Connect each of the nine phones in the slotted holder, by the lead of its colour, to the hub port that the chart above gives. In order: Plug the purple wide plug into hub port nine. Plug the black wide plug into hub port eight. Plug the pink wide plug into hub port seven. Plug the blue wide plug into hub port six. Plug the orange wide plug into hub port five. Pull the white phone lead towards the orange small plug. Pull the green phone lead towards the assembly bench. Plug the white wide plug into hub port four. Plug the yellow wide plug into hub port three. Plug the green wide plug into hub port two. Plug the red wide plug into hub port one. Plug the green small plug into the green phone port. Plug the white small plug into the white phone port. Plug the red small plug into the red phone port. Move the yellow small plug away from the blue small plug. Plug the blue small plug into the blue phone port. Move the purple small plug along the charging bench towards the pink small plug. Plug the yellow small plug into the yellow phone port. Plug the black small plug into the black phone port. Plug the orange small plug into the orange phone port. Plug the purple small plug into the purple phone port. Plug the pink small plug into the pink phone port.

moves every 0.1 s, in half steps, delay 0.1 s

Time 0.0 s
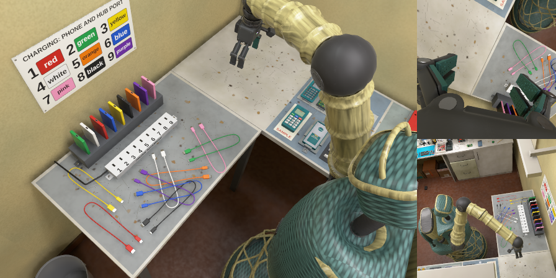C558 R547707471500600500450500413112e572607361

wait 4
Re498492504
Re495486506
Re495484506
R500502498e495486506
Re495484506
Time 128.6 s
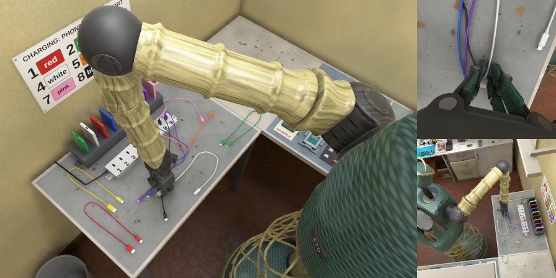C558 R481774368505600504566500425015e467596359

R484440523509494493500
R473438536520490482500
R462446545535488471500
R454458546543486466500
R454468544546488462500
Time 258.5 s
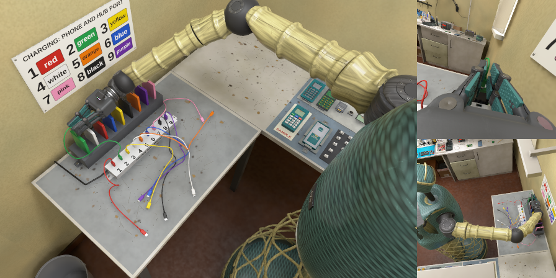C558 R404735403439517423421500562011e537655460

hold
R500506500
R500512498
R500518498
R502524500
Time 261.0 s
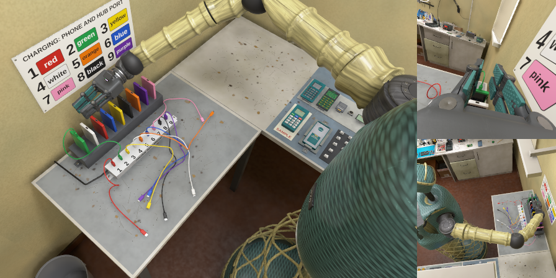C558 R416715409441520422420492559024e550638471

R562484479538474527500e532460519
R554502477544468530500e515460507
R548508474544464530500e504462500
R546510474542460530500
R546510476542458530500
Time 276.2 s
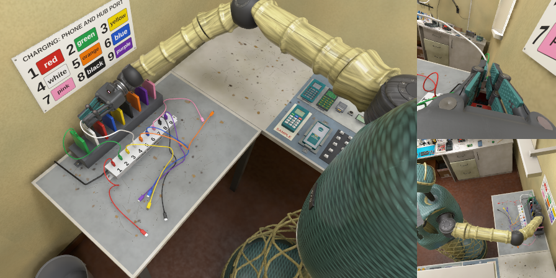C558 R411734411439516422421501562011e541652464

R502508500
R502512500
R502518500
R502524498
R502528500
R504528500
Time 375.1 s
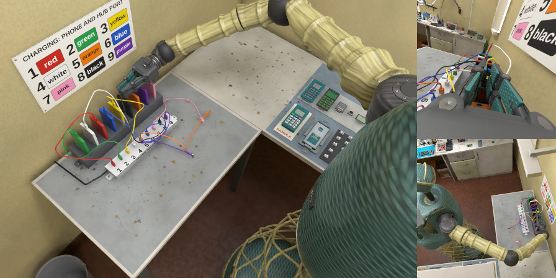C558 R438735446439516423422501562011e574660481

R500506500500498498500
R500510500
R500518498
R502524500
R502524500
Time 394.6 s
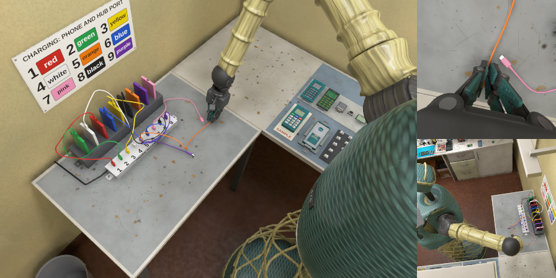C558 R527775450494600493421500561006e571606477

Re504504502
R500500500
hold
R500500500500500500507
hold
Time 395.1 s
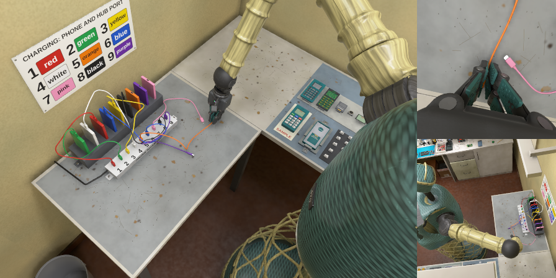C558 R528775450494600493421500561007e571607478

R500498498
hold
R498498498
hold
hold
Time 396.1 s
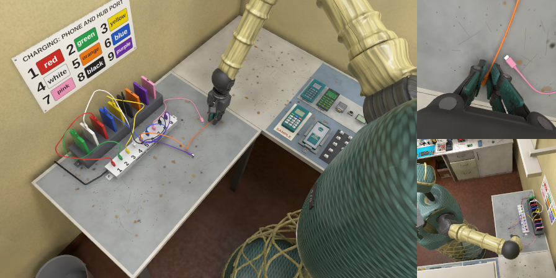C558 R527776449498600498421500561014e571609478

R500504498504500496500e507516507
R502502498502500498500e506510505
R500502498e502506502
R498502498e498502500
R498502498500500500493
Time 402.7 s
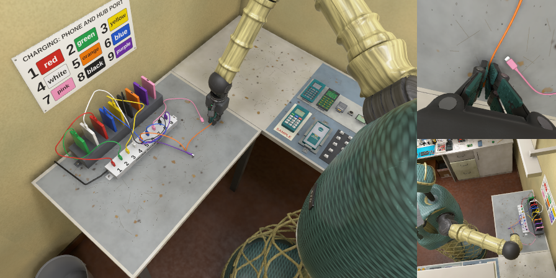C558 R527777449501600502421500561006e572611479

R491460515
R482436521498502502500
R470418523495508510500e561450509
R460410527490514517500e595460520
R453410528483518529500e624482529
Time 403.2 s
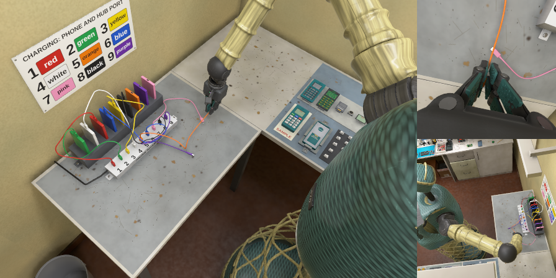C558 R521759455494600498425497566006e586601481

R454416526479522538500e638502530
R456428520476522540500e634520528
R458438516474520540500e624538523
R457444514472518542500e619554521
R457450512470516542500e613576518
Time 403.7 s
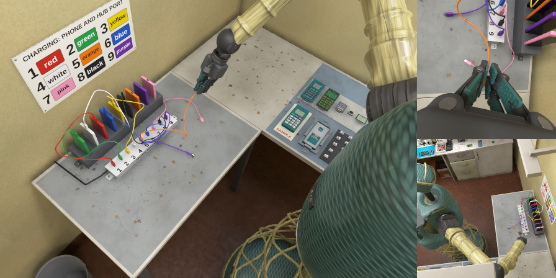C558 R508740461457589481441489580006e620607487

R457456512470514540500e607600513
R455466510475512534500e585606510
R455470506477512530500e556588505
R458476502482512524500e526554502
R460482496488510519500e504534502
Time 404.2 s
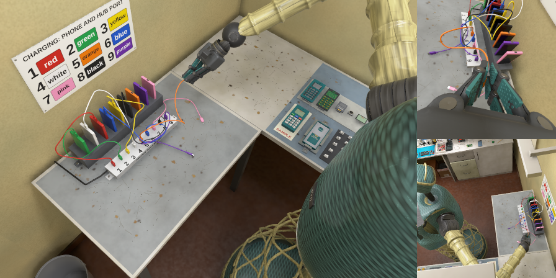C558 R496731464431566471455492589006e637628489

R460482494490510517500e496528504
R449482491490518517500
R427484486492528519500
R420490479496536518500
R424490477501542514500
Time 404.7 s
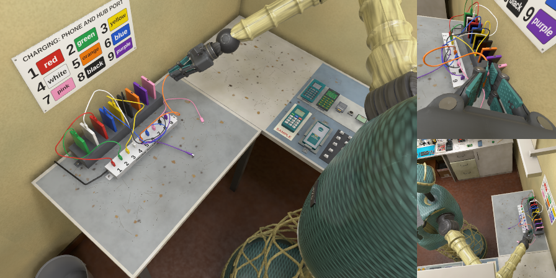C558 R480727462417552482475493597006e625628491

R434492474505544512500
R444494477507546513500
R450498479505548514500
R450500479505550516500
R449502481502552518500
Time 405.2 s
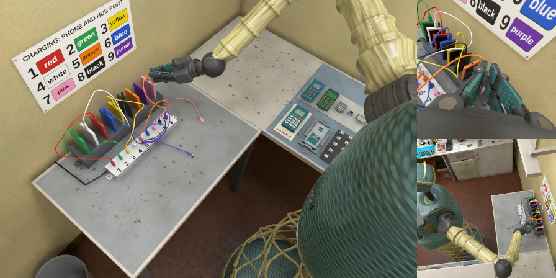C558 R464725457412541522519488597006e593620487

R452502480500552520500
R446500473500550522500
R439502468498546524500
R437512468496536522500
R442528473497520514500
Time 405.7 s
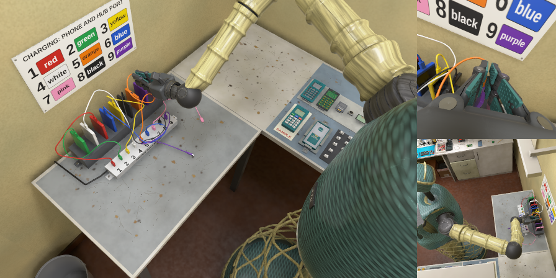C558 R449727452422526557559497581006e561630477

R459532482497508508500e439526466
R481528490e468520481
R494516495e489512493
hold
hold
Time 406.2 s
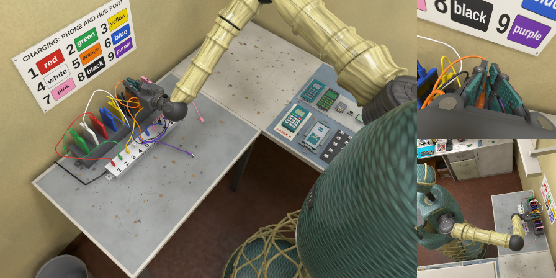C558 R443733450424524560562500579006e552635472

hold
R502502498
R510504501
R518508502
R512508503
R502508504
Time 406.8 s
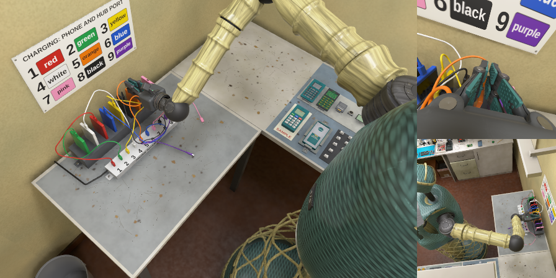C558 R446734450424524560562500579006e553635473

R496508504
R496508502
R496506502
R496504504
R498504502
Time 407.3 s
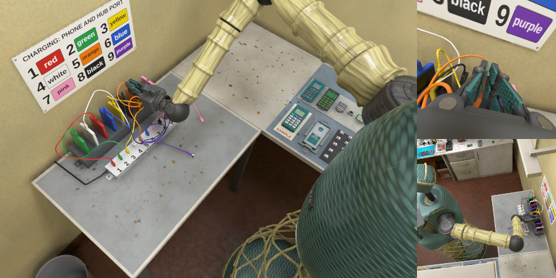C558 R445736451424524560562500579006e553637473

hold
R498502498
hold
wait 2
R498504498
R496506498
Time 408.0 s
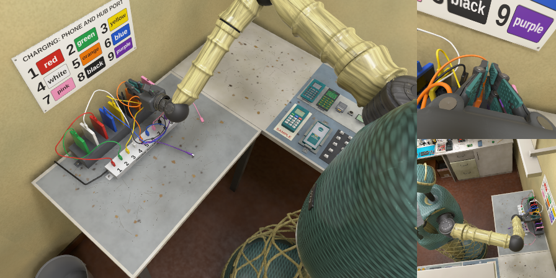C558 R445736451424524560562500579006e552637472

R496506498
R496506498
R494504499
R494504503
R493504505
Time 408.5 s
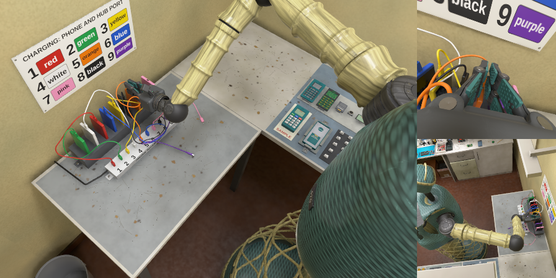C558 R444736451424524560562500579006e552637472

R495502506
R502502500507500509500
R506504499514500519500
R510508495518500524500
R511508493518500524500
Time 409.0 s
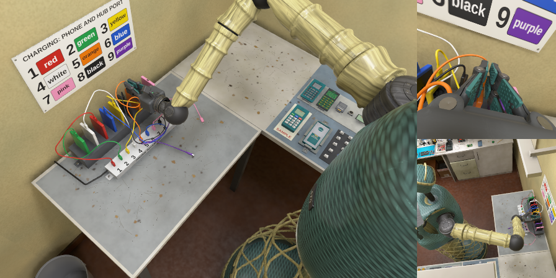C558 R444736451422513561562500579006e550642471

R507508495
R504506496504500504500
hold
R500506496
hold
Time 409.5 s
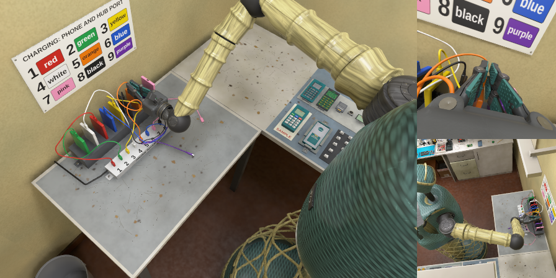C558 R445737451421501562562500579006e548645469

hold
R504512498
R504520498
R502526500
R502528500
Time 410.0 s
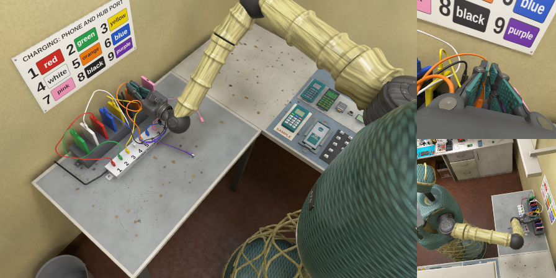C558 R445738450421500562562500579007e547647469

R502522498
R502516498
R502508498
R502500498
hold
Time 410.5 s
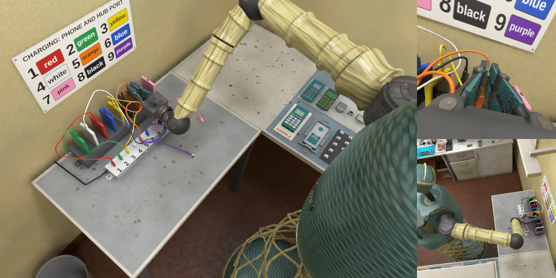C558 R445739450421501562562500579006e547647469

hold
R502498498498500498507
R504498500
hold
hold
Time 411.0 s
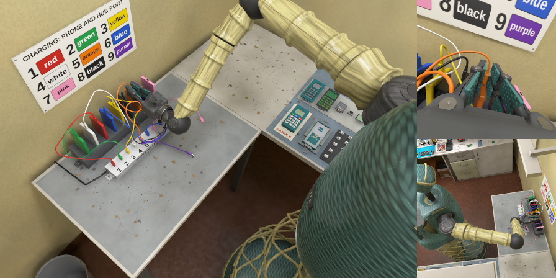C558 R445739450421502562562500579013e548646469

hold
hold
R498496498
R500488498
R500480500
R500476500
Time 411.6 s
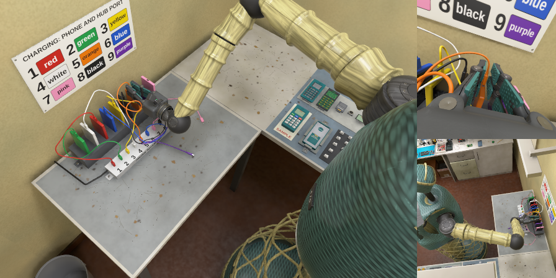C558 R445737450421502562562500579013e549645470

R498478496
R498480496
R498484498
R500490500
hold
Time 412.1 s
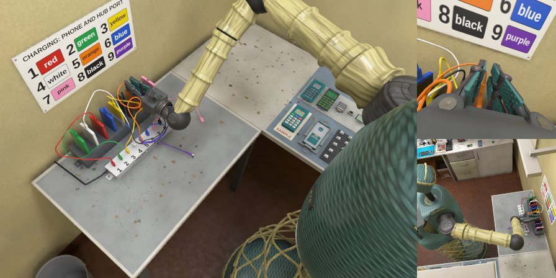C558 R445732450421502562562500579013e550642471

R502498500
R502500500500500500486
hold
R498500498
R500500498
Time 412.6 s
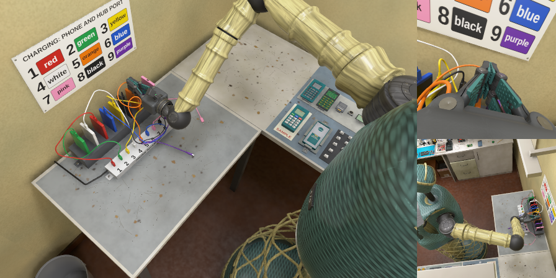C558 R445732450421502562562500579000e550642471

hold
hold
R498498498
hold
hold
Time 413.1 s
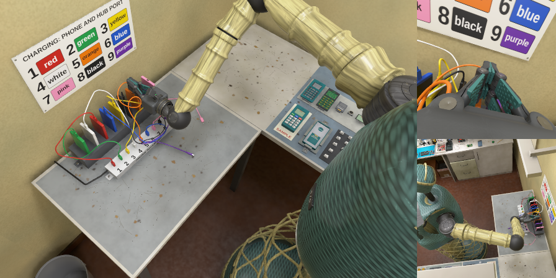C558 R445732450421502562562500579000e550642471

hold
R500500500502500500528
hold
hold
hold
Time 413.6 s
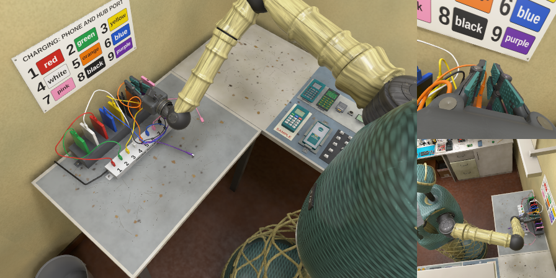C558 R445732450421502562562499579028e550642471

hold
hold
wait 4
R498500502500500500488
R496500504
R494500503
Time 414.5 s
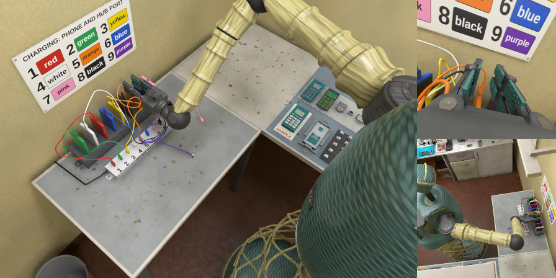C558 R445732451421502562562499579016e550642471

R494500503
hold
R500500502
R500500500500500500484
hold
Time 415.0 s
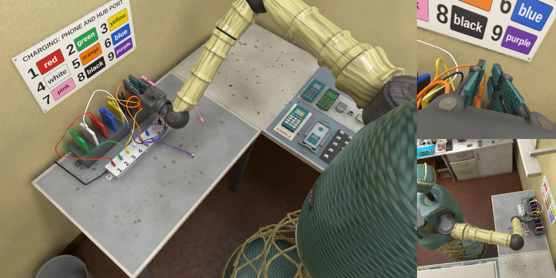C558 R444732452421502562562499579016e550642471

hold
hold
hold
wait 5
R502500496
R504500496
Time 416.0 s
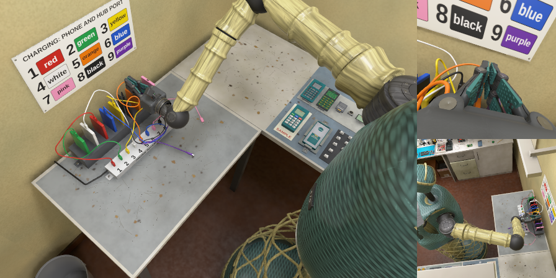C558 R444732451421502562562499579003e550642471

R505500494
R505502494
R504504496
R504504498
R502510498
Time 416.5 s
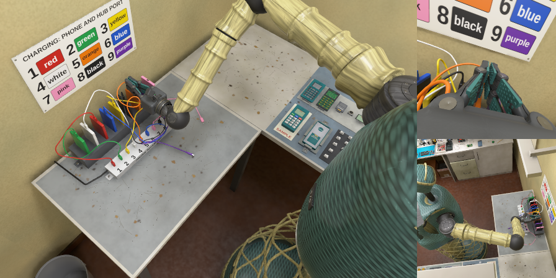C558 R444732451421501562562500579003e549643470

R502514498
R504518498
R504524498
R502524498
R502526498
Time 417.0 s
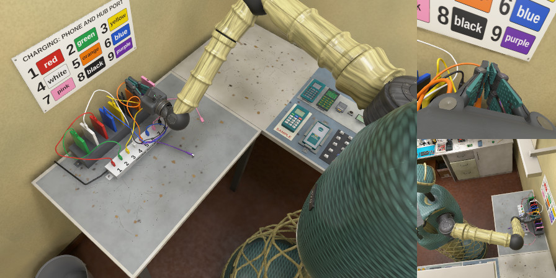C558 R444733451421499562562500579003e549644470

hold
hold
R502520500
R502516500
R502514500
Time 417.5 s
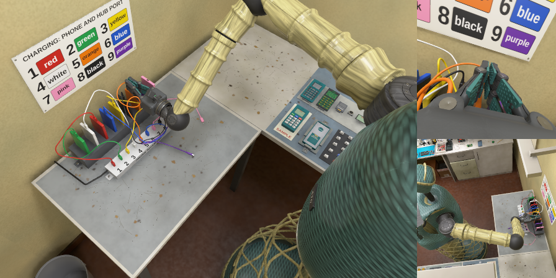C558 R444733451421499562562500579003e549644470

hold
hold
R504514498
R506514501
R508514501
R506514499
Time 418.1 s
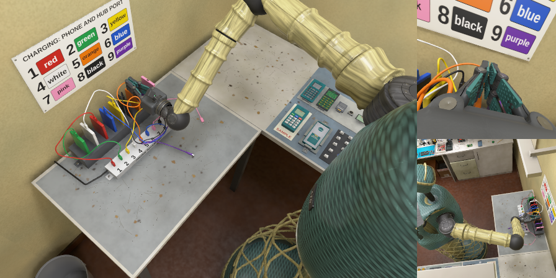C558 R444733451421500562562500579003e549643470

hold
R504514498
hold
hold
hold
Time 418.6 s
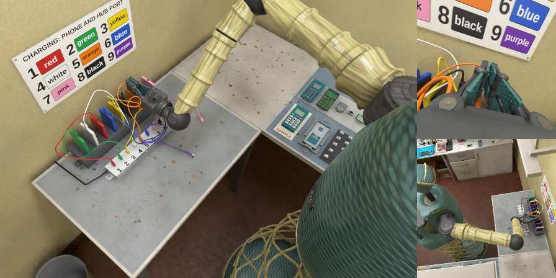C558 R445733451421500562562500579003e549644470

R502514502
R500514502
R498514504
hold
R495514506
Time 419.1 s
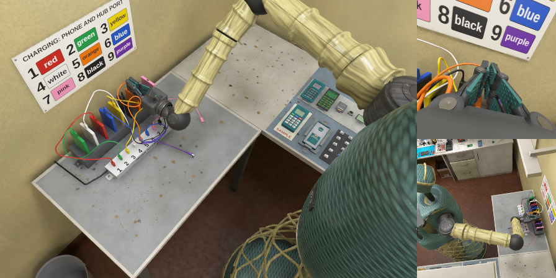C558 R445733451421500561561500579003e549643470

R493514505
hold
hold
hold
R500508502
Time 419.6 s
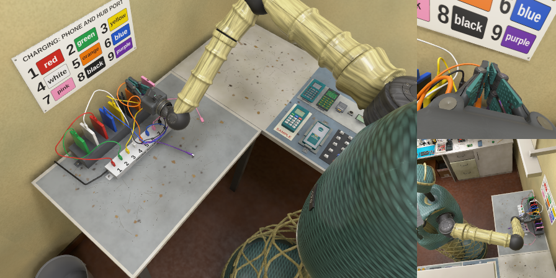C558 R444733451421501562562500579003e549643470

R502502500498500498520
R502500498
hold
R500494498
R500496500
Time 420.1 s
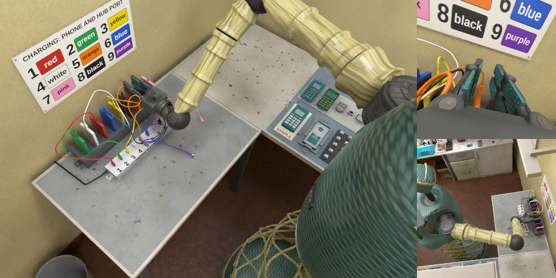C558 R445733451421502562562500579026e550643471

hold
hold
hold
hold
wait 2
R498502498
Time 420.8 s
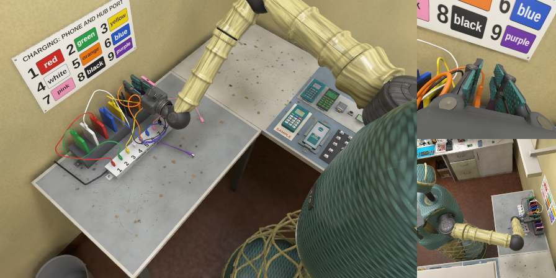C558 R445733451421502562562500579026e550642471

hold
hold
hold
R500498498500500500488
R500498498500500500474
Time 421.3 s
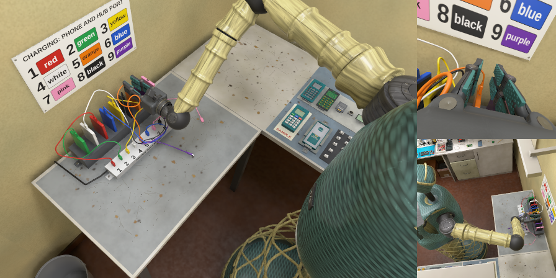C558 R445733451421502562562500579023e550643471

R498498498
hold
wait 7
R502498500
hold
hold
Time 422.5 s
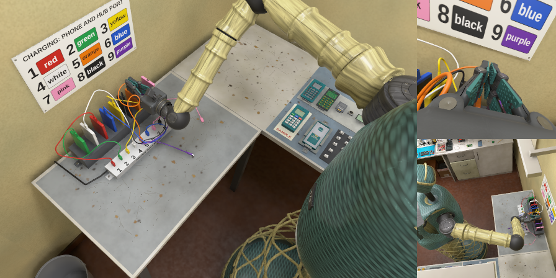C558 R445733451421502562562500579003e550643471

hold
R500504500
R502510500e491502493
R502514498e491506493
R500518498
R502522500
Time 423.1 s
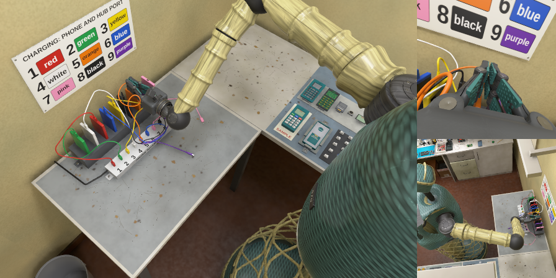C558 R445733451421500562562500579003e549643470

R502524500
hold
hold
R500518500
R500514500
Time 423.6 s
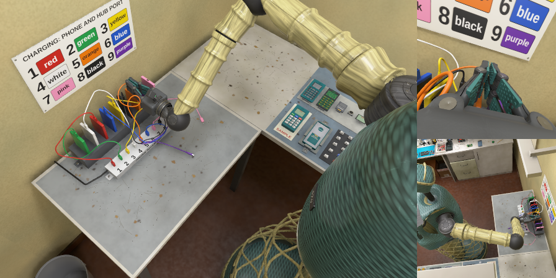C558 R445733450421499562562500579003e548643470

hold
R502514502
hold
hold
R500514500498500496512
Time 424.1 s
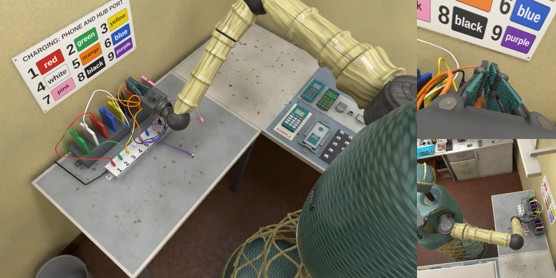C558 R445733451421500562562500579003e549643470

R502514502
hold
hold
R502506500498500498506
R509504493
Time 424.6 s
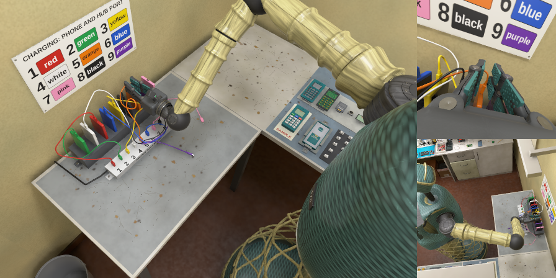C558 R445734451421502562562499579021e549643470

R520494484500500500500
R532478475
R537456469
R531422473
R526400476
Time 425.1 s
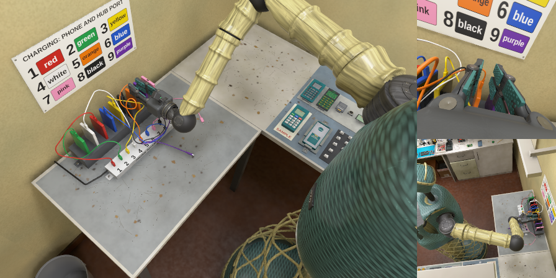C558 R452728445421502562562500579024e553638473

R539402467495500492500
R556424457488500481500
R556446455481500468500e552434521
R550464458474500458500
R544476462468498451500
